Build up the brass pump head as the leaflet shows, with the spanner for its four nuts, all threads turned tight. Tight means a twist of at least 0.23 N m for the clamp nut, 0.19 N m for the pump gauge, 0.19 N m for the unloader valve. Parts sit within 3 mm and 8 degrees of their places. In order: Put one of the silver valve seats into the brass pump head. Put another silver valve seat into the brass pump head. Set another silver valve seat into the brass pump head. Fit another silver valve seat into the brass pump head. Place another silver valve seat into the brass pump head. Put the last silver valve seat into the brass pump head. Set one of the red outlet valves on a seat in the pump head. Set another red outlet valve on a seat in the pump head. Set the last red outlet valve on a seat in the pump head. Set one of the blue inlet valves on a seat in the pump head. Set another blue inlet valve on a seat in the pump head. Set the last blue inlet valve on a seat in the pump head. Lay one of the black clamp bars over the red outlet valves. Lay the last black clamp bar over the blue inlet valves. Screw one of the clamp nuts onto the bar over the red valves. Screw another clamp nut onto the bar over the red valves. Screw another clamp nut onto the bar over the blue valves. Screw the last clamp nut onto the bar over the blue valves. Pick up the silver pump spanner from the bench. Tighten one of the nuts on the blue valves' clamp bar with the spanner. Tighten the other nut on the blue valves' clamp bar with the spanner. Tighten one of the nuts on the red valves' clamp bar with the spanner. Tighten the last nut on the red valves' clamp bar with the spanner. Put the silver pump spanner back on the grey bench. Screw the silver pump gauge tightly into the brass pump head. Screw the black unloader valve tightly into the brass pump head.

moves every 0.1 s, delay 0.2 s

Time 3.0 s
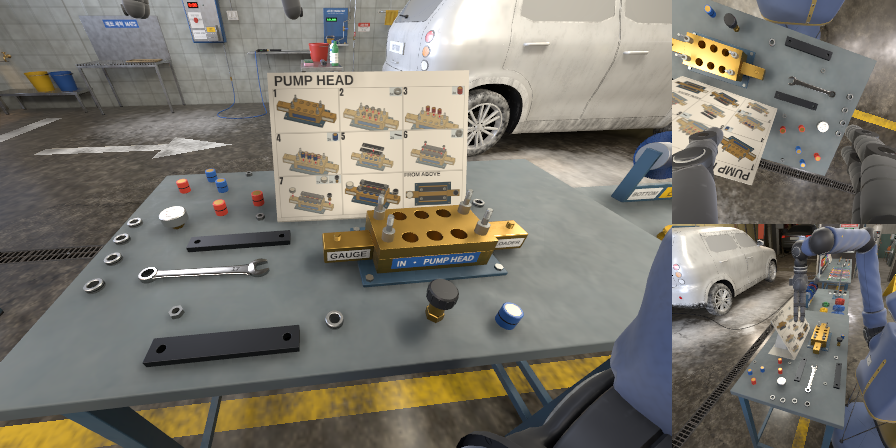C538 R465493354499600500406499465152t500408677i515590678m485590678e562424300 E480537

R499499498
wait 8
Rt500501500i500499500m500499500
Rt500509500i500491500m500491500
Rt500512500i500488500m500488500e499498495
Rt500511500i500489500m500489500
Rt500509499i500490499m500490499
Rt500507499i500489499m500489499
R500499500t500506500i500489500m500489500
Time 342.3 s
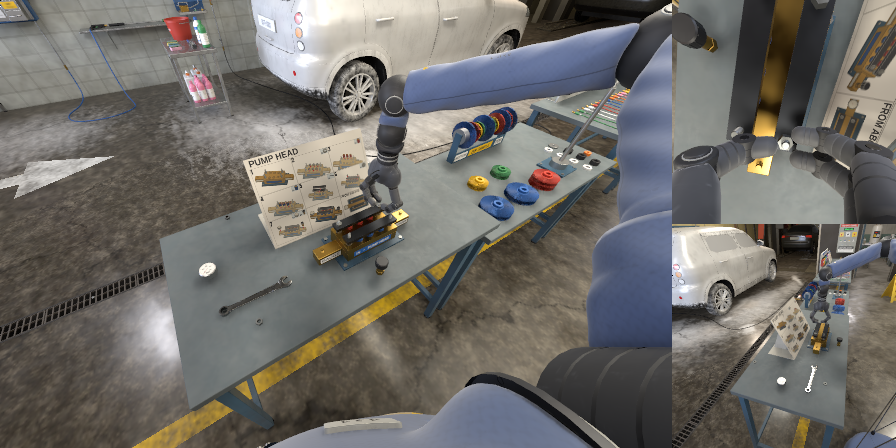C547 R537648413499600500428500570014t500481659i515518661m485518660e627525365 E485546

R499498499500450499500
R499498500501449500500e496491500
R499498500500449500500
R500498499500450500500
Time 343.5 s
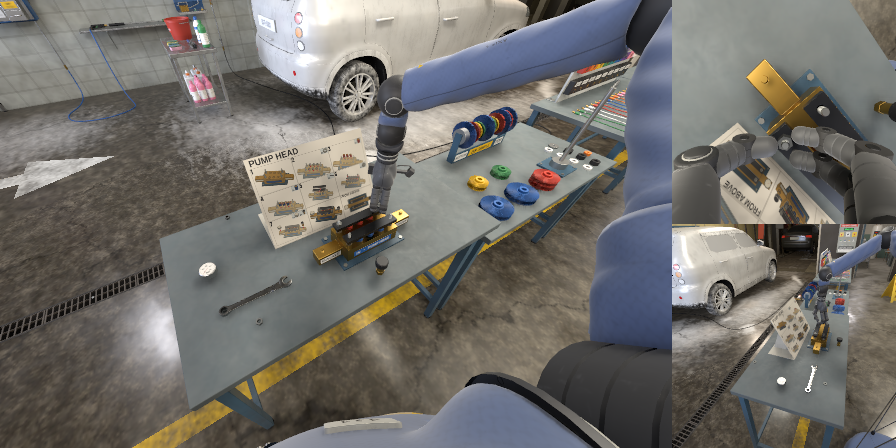C547 R537648414500600500484500401014t500481659i515518661m485518660e621513365 E485546

R498498498500449500500
R498498498501449500500
R499498498500450500500e492490500
R499498498500450500500
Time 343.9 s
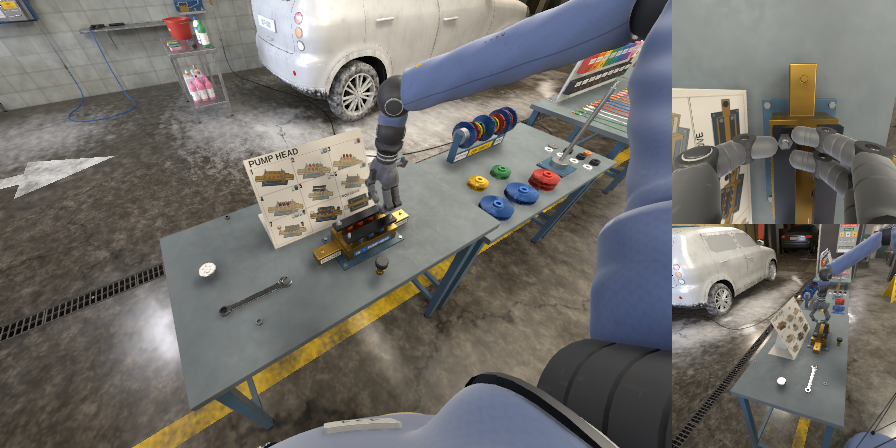C547 R537648414500600500554500416014t500481659i515518661m485518660e619508365 E485546

R499498499500449500500e491488500
R499499498500449500500
R499499498501450500500
R500500498501450500500t500501500i500499500m500499500e490490500
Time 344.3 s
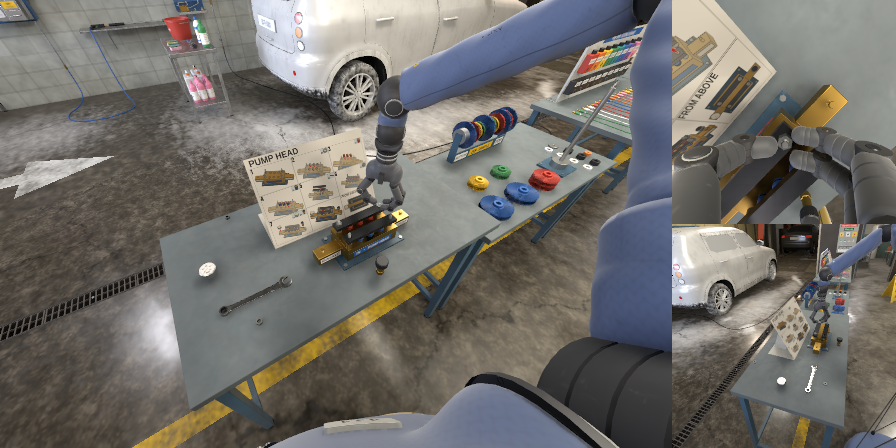C547 R537648413500600500596500473014t500481659i515518661m485518660e615503364 E485546

R500500498500453500500t500505500i500494500m500495500e497499501
R499500498500458500500e510518503
R500500498500472500500t500504500i500494500m500495500e515524503
R501500498500487500500t500504500i500494500m500495500
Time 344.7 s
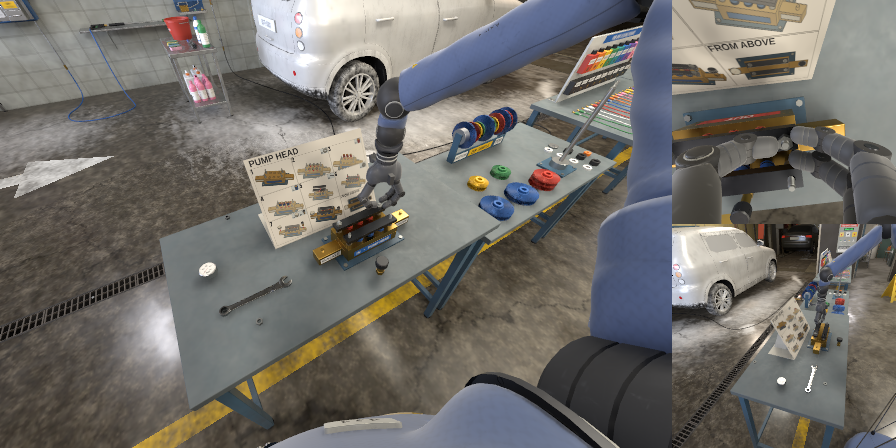C547 R537648413500600500591500541010t500483659i515515661m485516660e612499364 E485546

Rt500499500i500494500m500495500
Ri500499500m500495500
R500500499500510500500t500501499i500498498m500499499e508517502
R499500499500524500500t500504498i500497497m500499498e520536503
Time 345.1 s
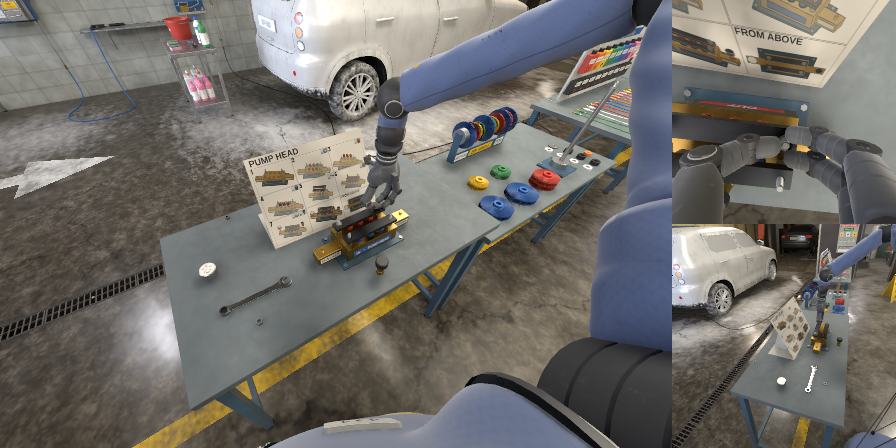C547 R537648413500600500582500557003t500485659i515510661m485511661e616504365 E485546

R499500499500537500500t500505498m500498498e521540503
R500499499500546500500t500505498i500496498m500496498
R499499499500550500500i500495498m500496498
R499499499500552500500t500506497m500495497
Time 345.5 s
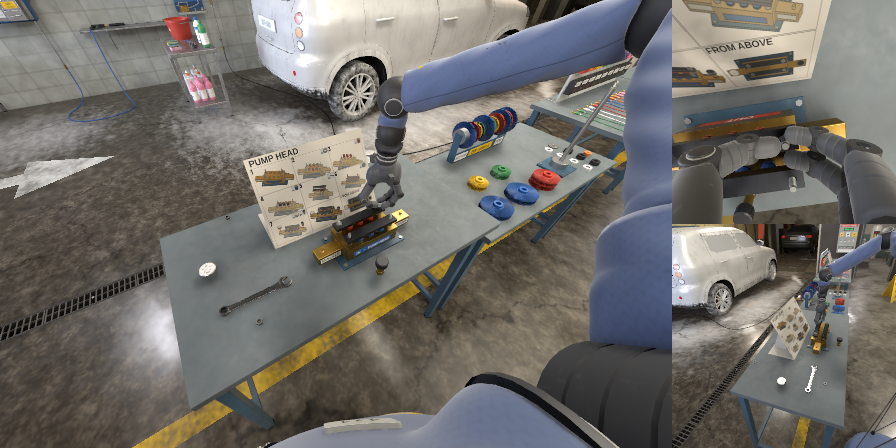C547 R536648413499600500597501524003t500485658i515510660m485511660e622514365 E485546

R500500499500552500500i500494497e502512502
R500500499500551500500
R500500499500551500500
R500500499500551500500e503511501
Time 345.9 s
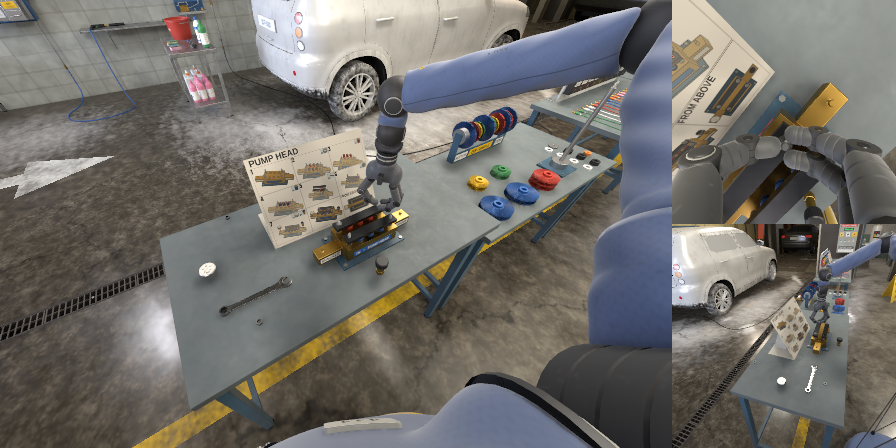C547 R537648413500600500588500452003t500485659i515510661m485511660e624520365 E485546

R500499499500551500500
R500499499500550500500e501507501
R500500499500549500500e499502501
R500499499500547500500
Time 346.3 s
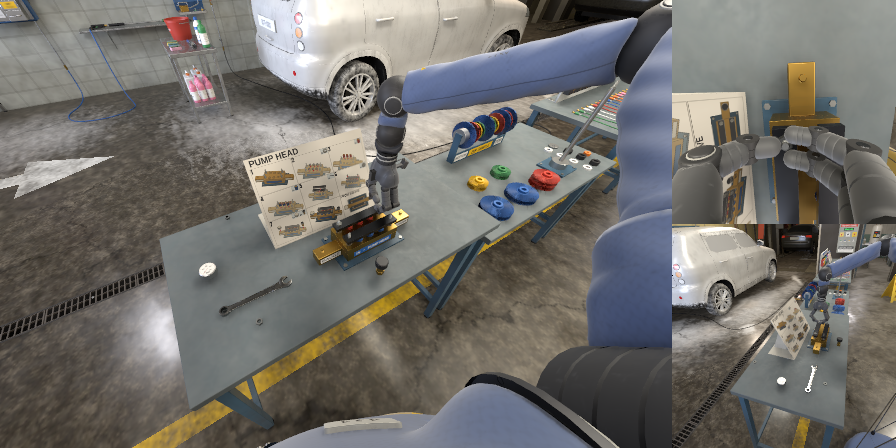C547 R537648414500600500534501406003t500485659i515510661m485511660e626523366 E485546

R500499499500547500500
R500499499500549500500e502511501
R500499498500550500500
R500499498500551500500e503509500
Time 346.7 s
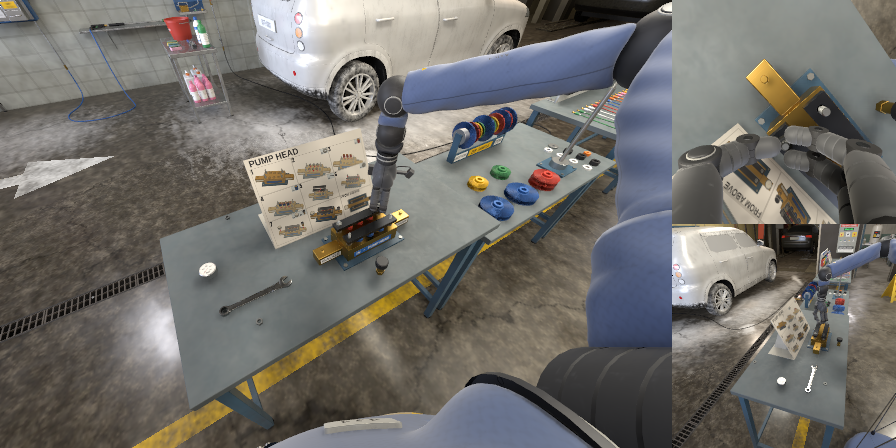C547 R537649414500600500466500406003t500485658i515510661m485511660e627525366 E485546

R500499498500551500500
R500499498500550500500
R500499498500550500500e504510500
R499499498500551500500
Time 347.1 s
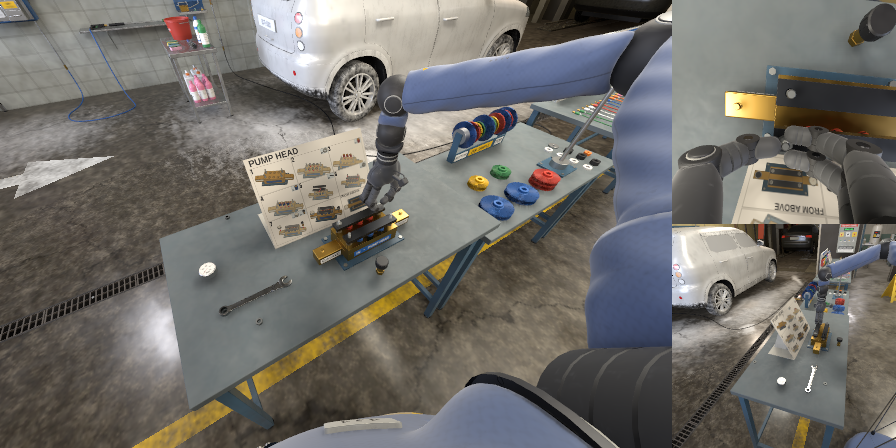C547 R537648413500600500412500452003t500485659i515510661m485511660e628528366 E485546

R499499498500551500500e503508500
R499499498500550500500
R499499498501550500500e504508499
R499499499501551500500
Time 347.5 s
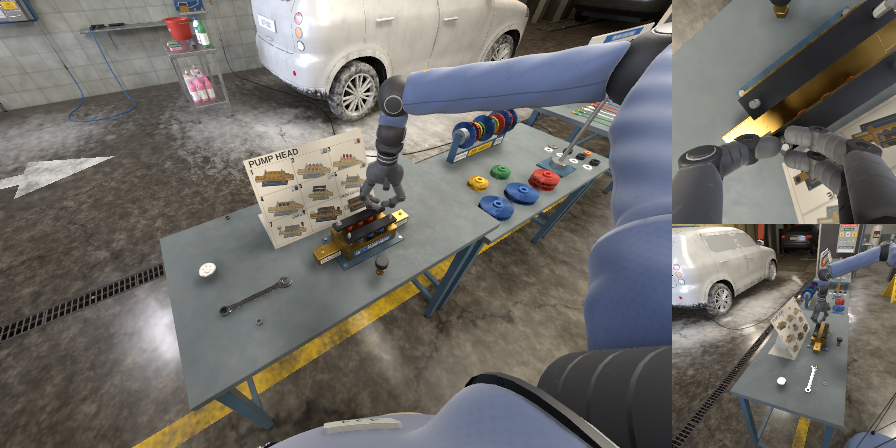C547 R537649413500600500403500523003t500485659i515510661m485511660e629532366 E485546

R499499499500551500500e502508500
R499499499500551500500
R499499499500549500500e502506500
R499499499500545500500e498491500
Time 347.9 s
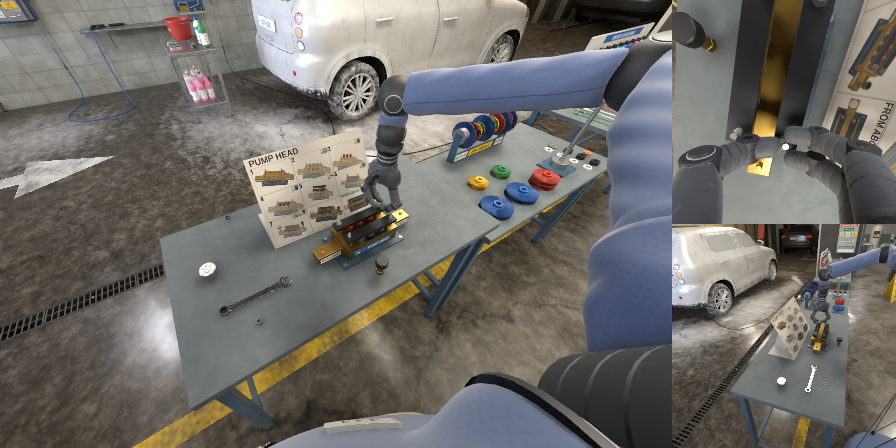C547 R537648413500600500443500582003t500485659i515510661m485511660e630535366 E485546

R499499499500538500500t500505498i500496498m500496497e494477500
R499499499501522500500t500502499i500499499m500499499
R499499499500508500500t500499500i500501500m500501500e498493500
R500499499500501500500t500498500i500502500m500502500
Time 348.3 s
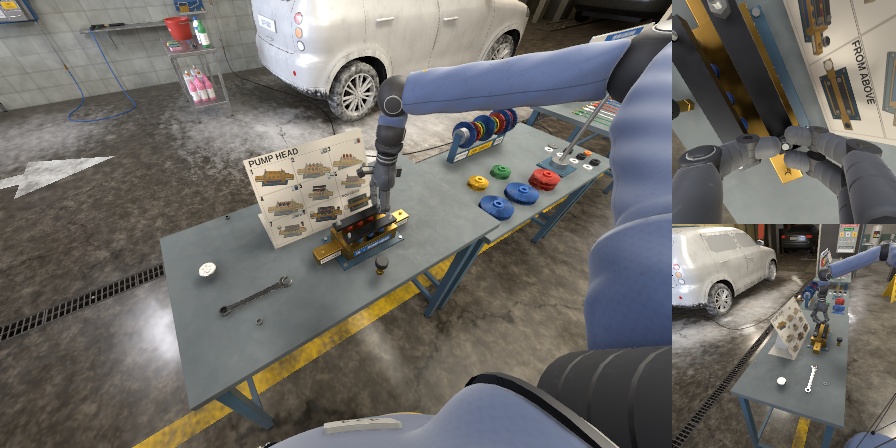C547 R537649413500600500498500600003t500485659i515510661m485511660e628531366 E485546

Rt500496500i500504500m500504500
Rt500495500i500505500m500505500
Rt500495500i500508500m500505500
Rt500499500i500505500
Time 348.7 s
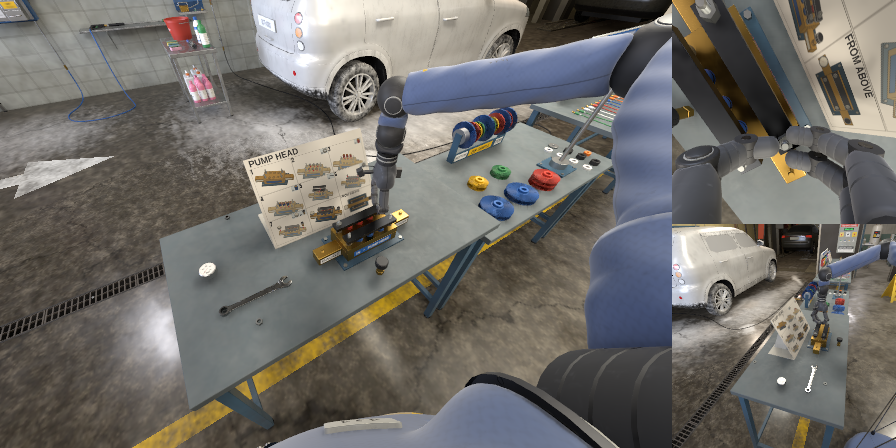C547 R537649413500600500501500600008t500482658i515512660m485513660e628529365 E485546

Rt500501500
hold
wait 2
R499497499500486500500
R499496499500470500500
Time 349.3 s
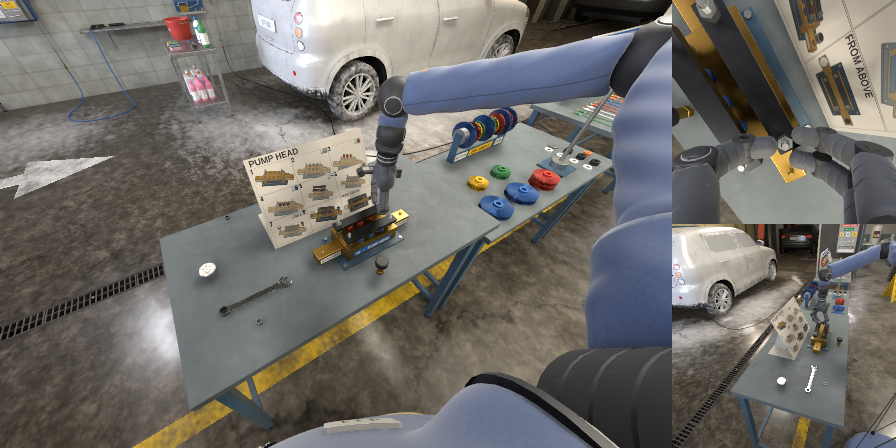C547 R537649413500600500501500600015t500481658i515518661m485517660e628529366 E485546

R500496499500458500500e500494499
R500497499500453500500e499491499
R499498499500451500500
R499499499500450500500e498494500
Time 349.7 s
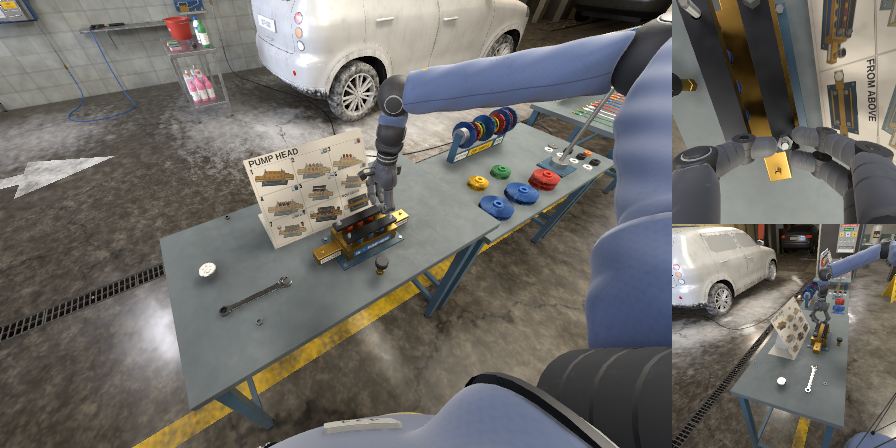C547 R537648413500600500466500594014t500481658i515518661m485517660e628527365 E485546

R499498500500449500500
R499498500501449500500e496492500
R499499499501450500500
R500498499500450500500e496492500
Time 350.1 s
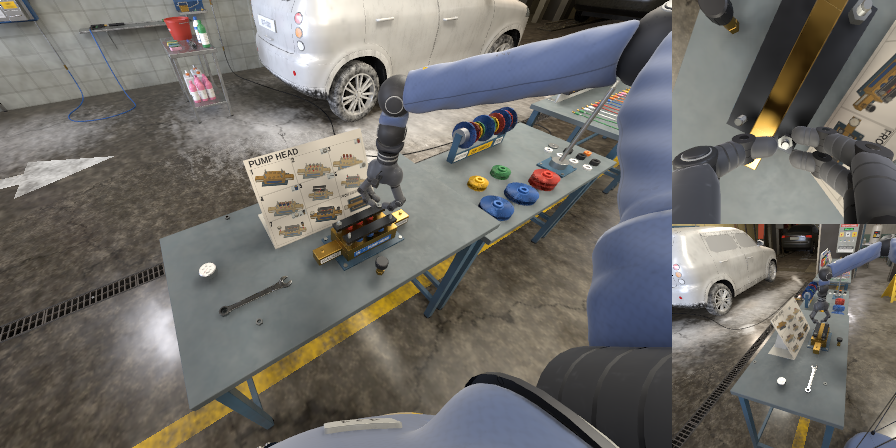C547 R537648413500600500412500548015t500481658i515518661m485517660e627524365 E485546

R499498499500450499500
R499498500500450499500e495491501
R499498500500449500500
R499498500500449500500e496491500
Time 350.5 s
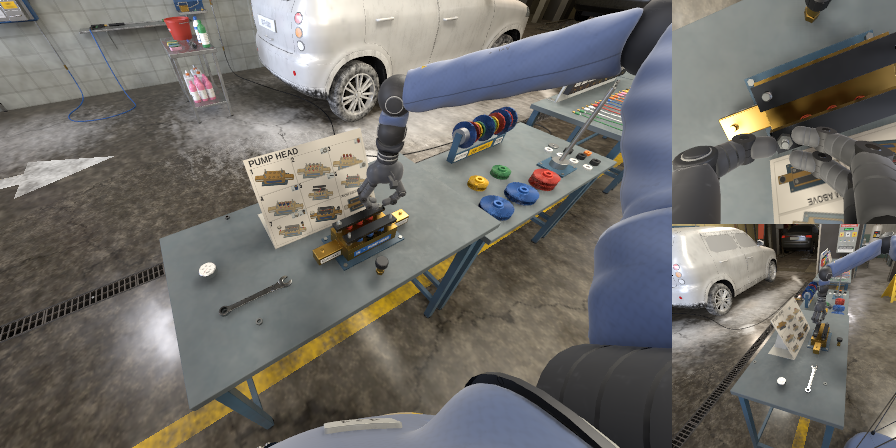C547 R537648413500600500402500478015t500481658i515518661m485517660e625520365 E485546

R498499498500450500500
R498498498500450500500e495490500
R499498499500450500500
R499498499501450500500e494490500
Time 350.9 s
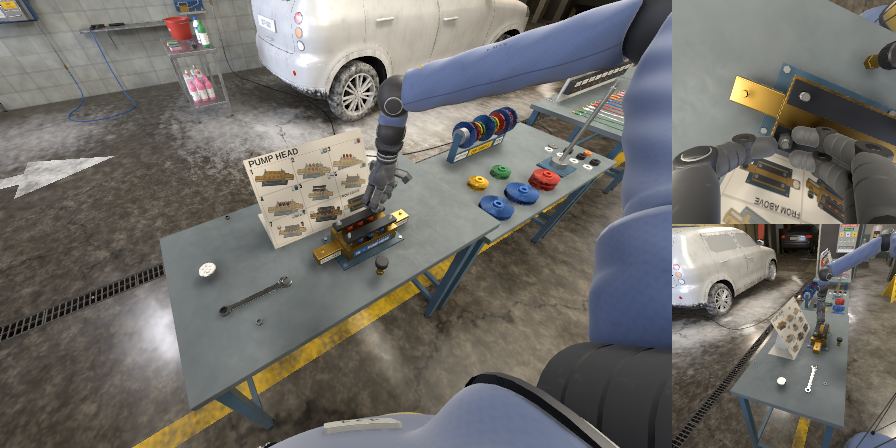C547 R537648414500600500442500419015t500481658i515518661m485517660e622516365 E485546

R499499499501449500500
R498498499500449500500
R499499498500450500500e492491501
R499498498500450500500
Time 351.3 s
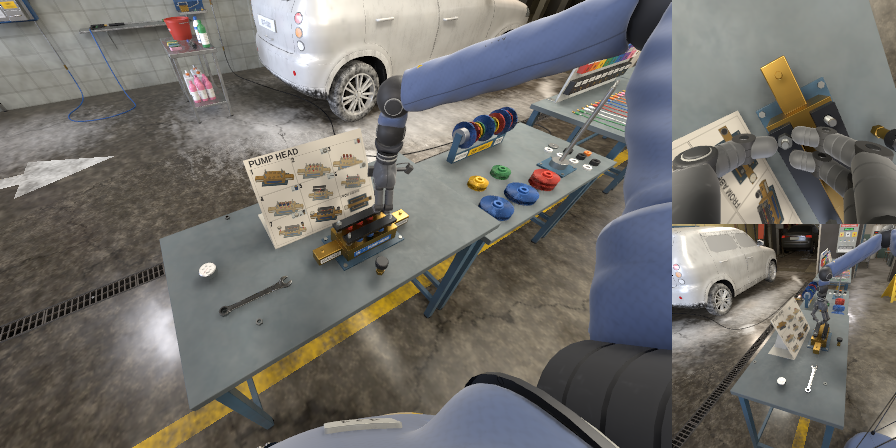C547 R537648414500600500511500401015t500481658i515518661m485517660e620511365 E485546

R499498498500450500500
R498499498500450500500e492490500
R499499498501450500500
R499498499501449500500e491488499
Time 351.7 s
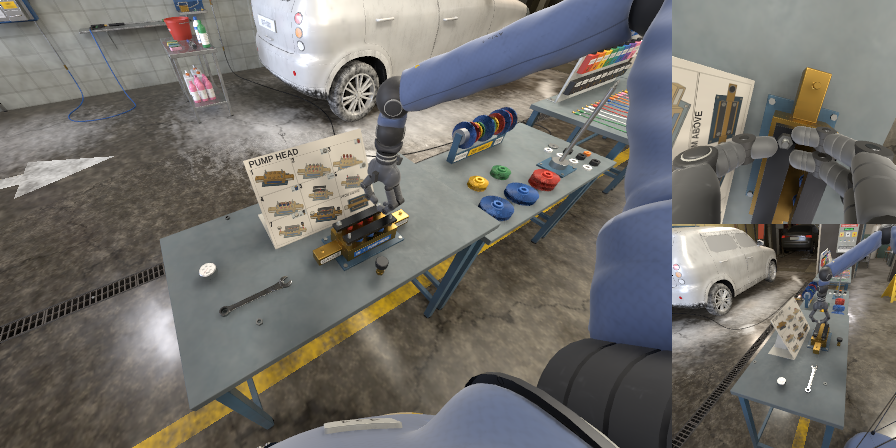C547 R536648413500600500574500432015t500481658i515518661m485517660e617507365 E485546

R500499498500448500500
R499500498500448500500t500502500i500498499m500498499
R500500498500453500500t500505500i500494499m500495499e499502502
R500500498500459500500t500505500m500495500e511518503
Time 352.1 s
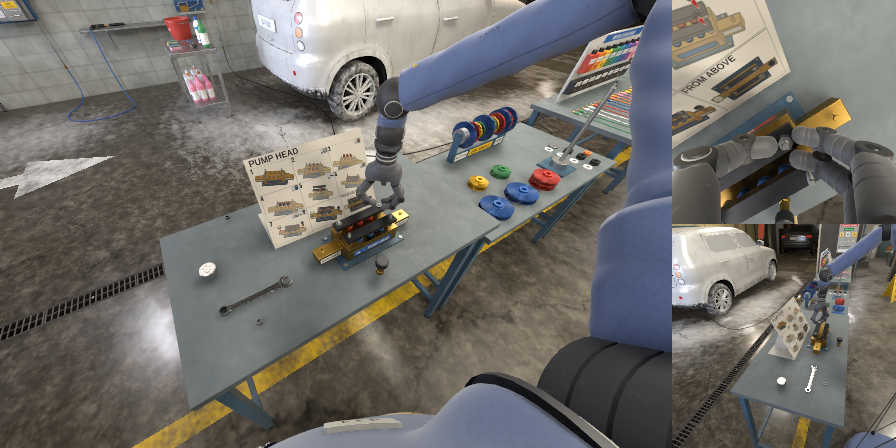C547 R536648413500600500600500499015t500481658i515518661m485517660e613500364 E485546

R500500498500473500500t500504500i500495500m500495500e513523503
R500500498500488500500t500503500i500495500m500496500
Rt500498500i500495500m500495500
Ri500495500m500500501
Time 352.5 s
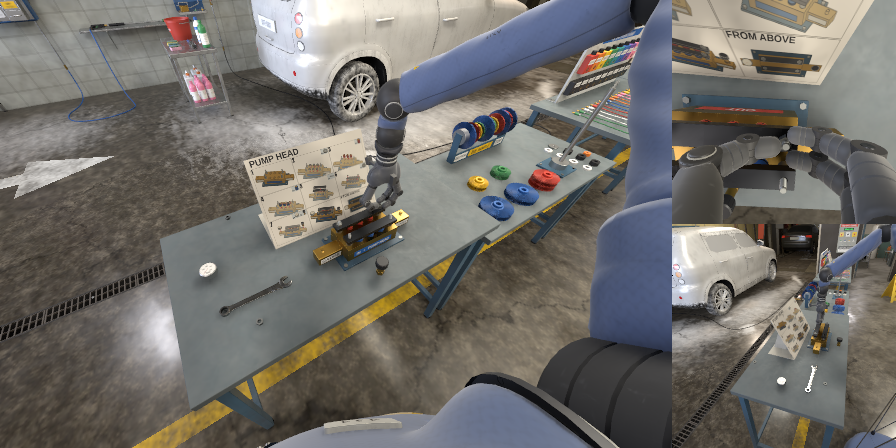C547 R537649413500600500584500554005t500485658i515513660m485513660e616504365 E485546

R499500499500511500500t500501499i500499499m500499499e510518502
R499500499500526500500t500505498i500498498m500497498e520537503
R499499499500539500500i500498498e520539503
R499499500500547500500i500497498m500495497
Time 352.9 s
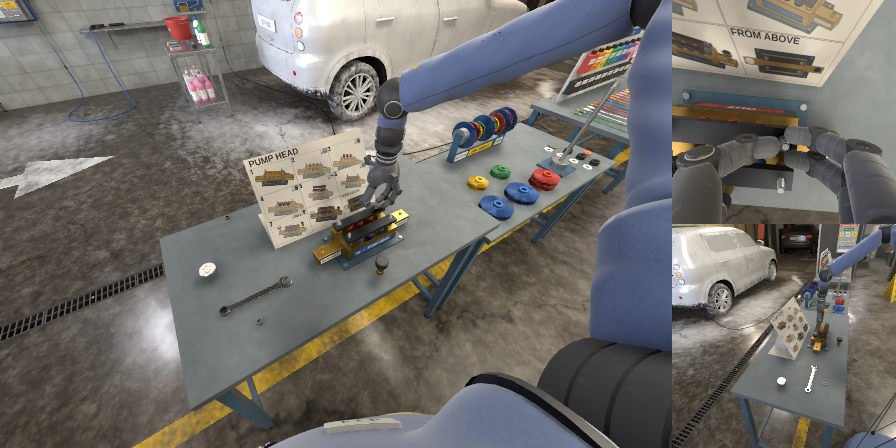C547 R537649413500600500585500552004t500484658i515510661m485512661e617507365 E485546

R499499500500551500500t500505498
R499499499500552500500i500496498m500494497e505514501
R499499499500552500500t500506497
R500499499500551500500
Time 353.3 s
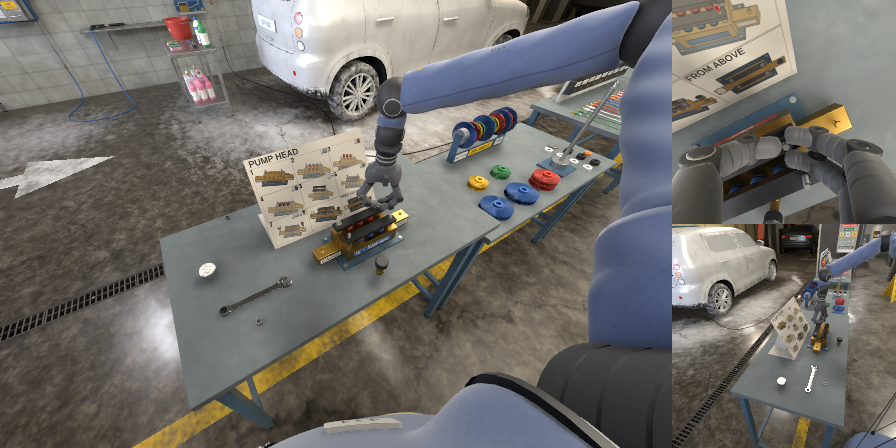C547 R536649413500600500600500492003t500485658i515510660m485512661e623518366 E485546

R500499499500551500500e503511501
R500499499500550499500
R499499499500548499500
R499499498500547500500e502505500
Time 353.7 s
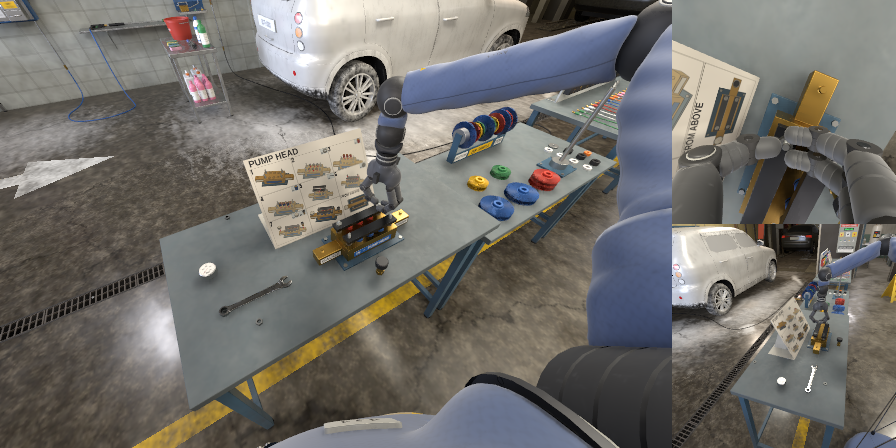C547 R536649414499600500569500427003t500485658i515510660m485512661e625522366 E485546

R499499498500548500500e501502500
R499499498500549500500
R499499498500550500500e504509500
R499499498500551500500
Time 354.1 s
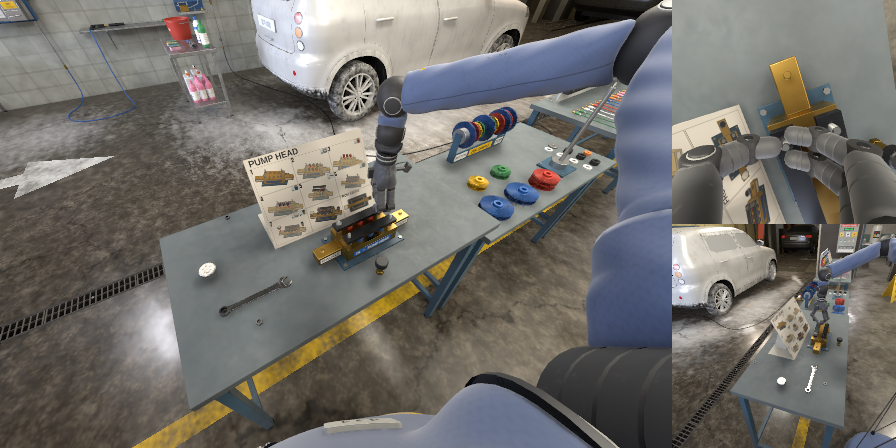C547 R537649414500600500507500400003t500485658i515510660m485512661e625524366 E485546

R499499498500551500500e503509500
R499499498500551500500
R498499498501551500500
R498499498500552500500e501508501
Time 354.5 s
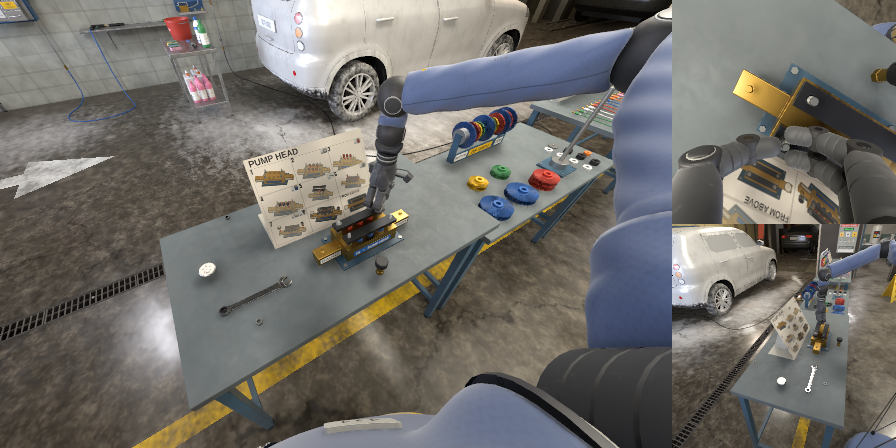C547 R537649414500600500439500421003t500485658i515510660m485512661e627527366 E485546

R498499498500551500500
R498499499500549500500e502504500
R498499499500544500500e499495500
R498499499500539500500
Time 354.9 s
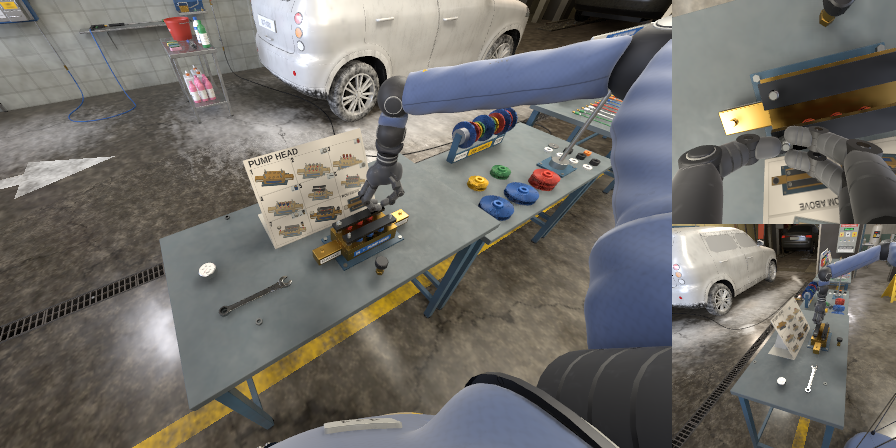C547 R537649413500600500401500483003t500485658i515510660m485512661e628530366 E485546

R498499499500534500500e500500500
R498499499500531500500
R498499499500529500500
R498499499501529500500
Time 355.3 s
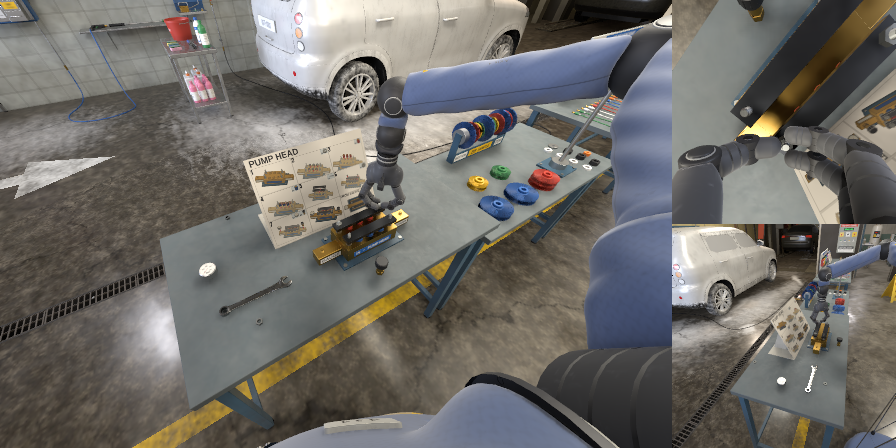C547 R537649413500600500408500540003t500485658i515510660m485512661e628529366 E485546

R498499499501529500500e500499500
R498499499500525500500t500504498i500498499m500496498e497489500
R498499499500514500500t500501500i500499500m500499500
R498499499500505500500t500499500i500501500m500501500
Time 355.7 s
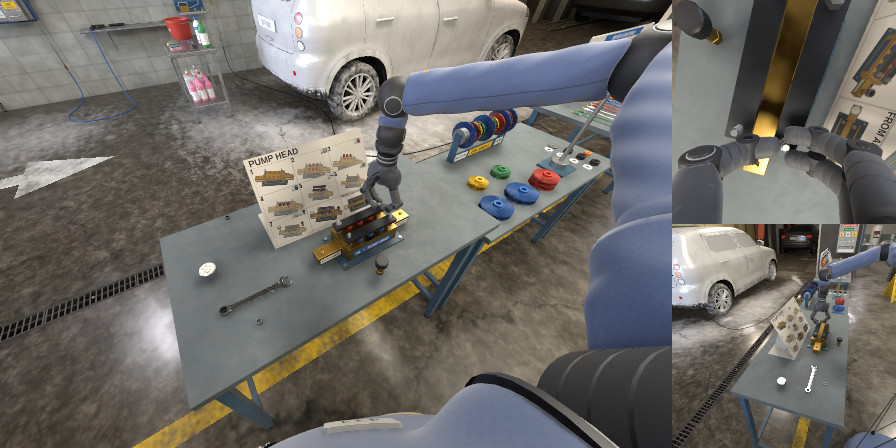C547 R537649413500600500433500574003t500485658i515510660m485512661e628530366 E485546

Rt500497500i500503500m500503500
Rt500496500i500505500m500504500
R499498499t500495500i500505500m500505500
Rt500497500i500504500m500504500
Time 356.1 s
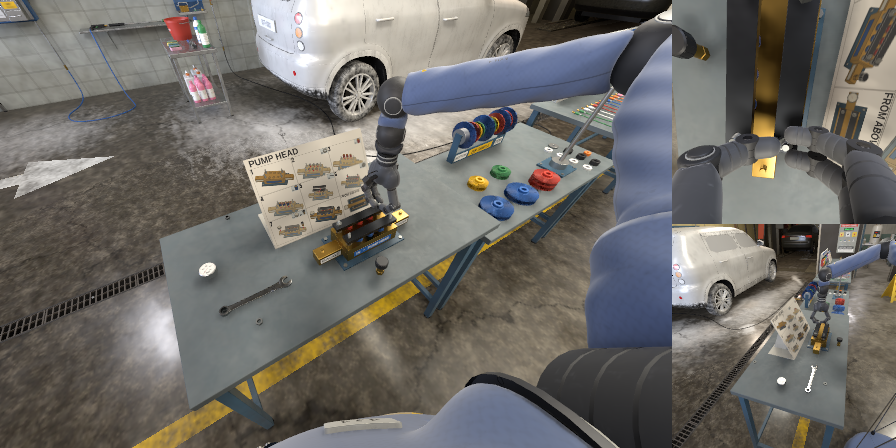C547 R537649413500600500443500582005t500484658i515510660m485512661e627528366 E485546

Rt500499500i500504500
Rt500501500
hold
hold
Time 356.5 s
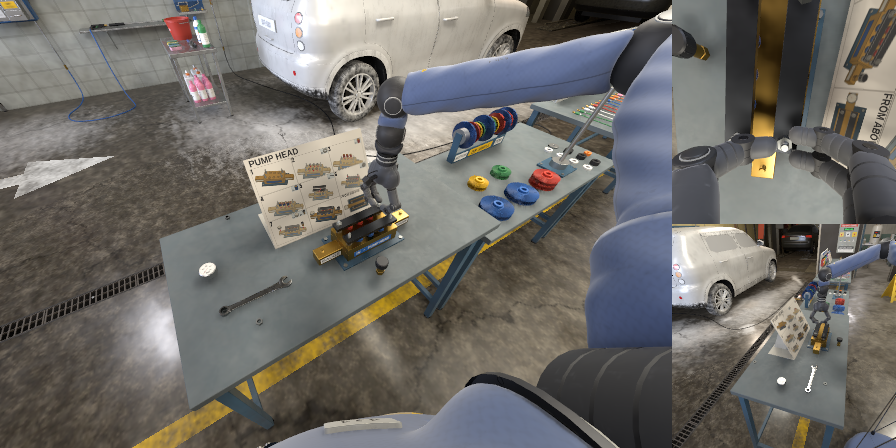C547 R537649413500600500443500582014t500480658i515515660m485517661e627528366 E485546

hold
R499491499
R499484498500499500500e502491497
R496479495500495500500
R491479490500489500500m500500499
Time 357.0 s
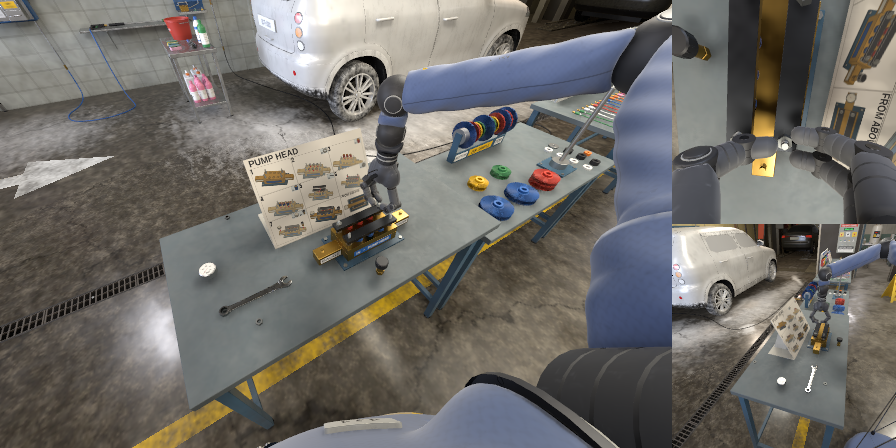C547 R537647413500600500443500582014t500481658i515517660m485518661e627527365 E485546

R484481483500479500500
R477486476500469500500t500496500i500504500m500504499
R471491470500461500500t500493500i500507500m500507500e484489506
R467495466500456500500e480489508
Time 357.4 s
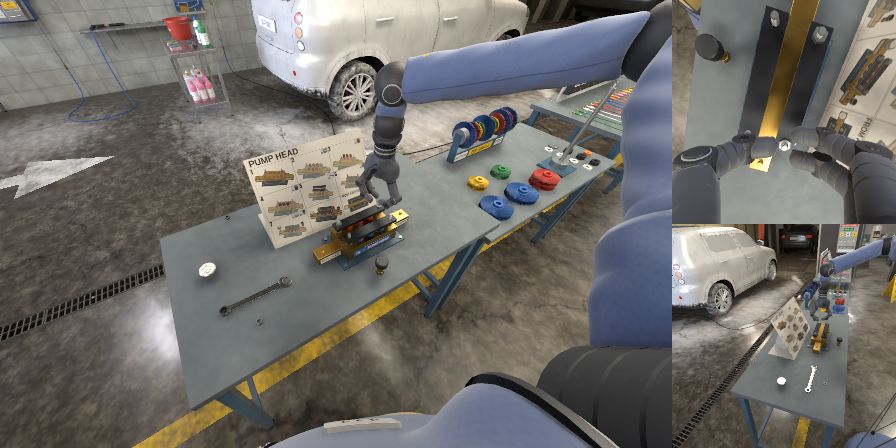C547 R533640408500600500426500568014t500481658i515517660m485517660e627522365 E485546

R466499464500454499500e478491510
R466501464500454500500e476495511
R467503464499454500500e476495511
R467504464499454500500t500500501e475495511
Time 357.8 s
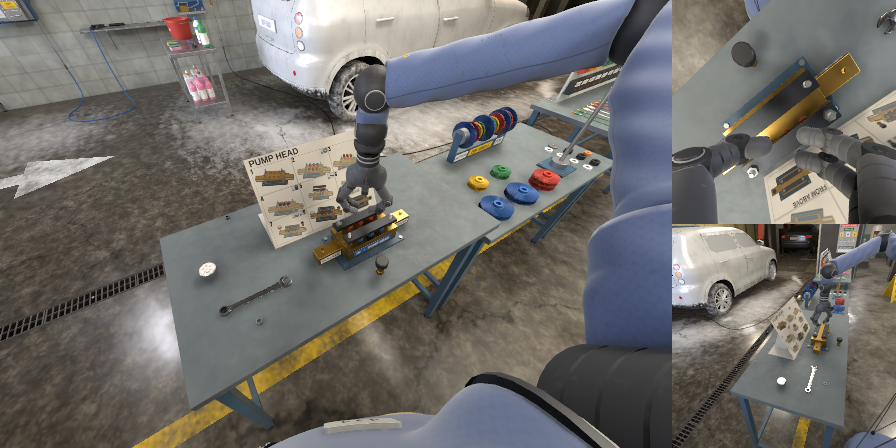C547 R519639395500600501401500511027t500474658i515524660m485524660e619517368 E485546

R467506464499454500500e471497512
R466506464500453500500e469498512
R467507464500453500500e467498512
R466507464500454501500e466498511
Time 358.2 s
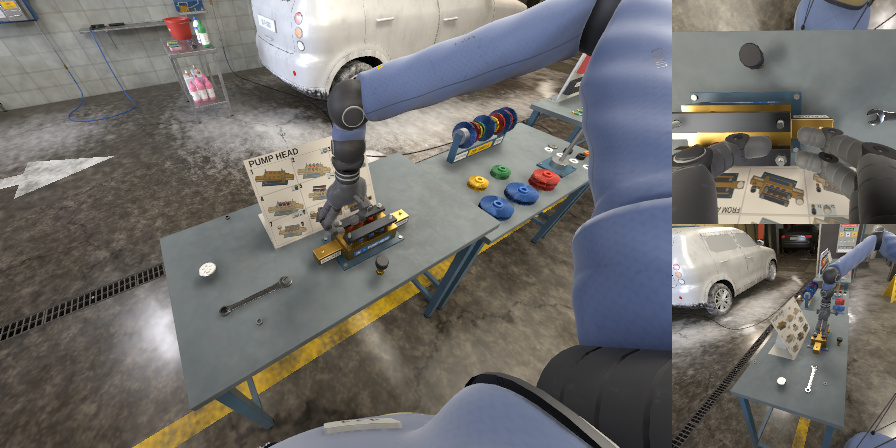C547 R506641380500600500415501447028t500474659i515524660m485524660e606514373 E485546

R466507464499454500500e464500512
R467507464499454500500e460499510
R467507465499454500500
R467507465500454501500
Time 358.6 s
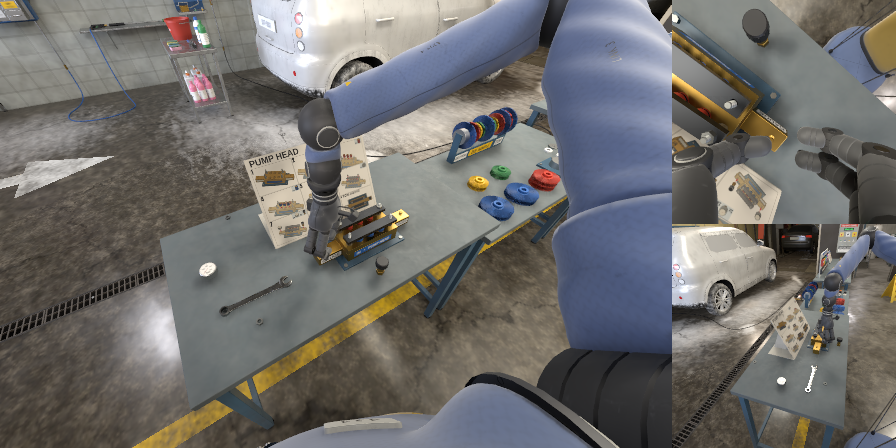C547 R492645366501600500467501406028t500474659i515524660m485524660e590513378 E485546

R466507464500454501500e457502507
R466507464500454500500e453499506
R467507464500453500500e451501504
R467508464500453500500e453503503
